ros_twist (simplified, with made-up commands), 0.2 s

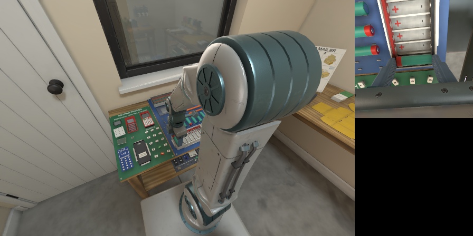R 351 -16 40, 0 0 -100, -100 -6 0, 64. Base. Camera -2 121 586, 64 -25 -72, -37 -93 0

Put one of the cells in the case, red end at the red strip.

twist: {linear: {x: -0.001, y: 0.001, z: -0.002}, angular: {x: 0.00, y: 0.00, z: 0.00}}
gripper: {position: 0.068}
cmd_vel: {linear: {x: 0.000, y: 0.000}, angular: {z: 0.00}}
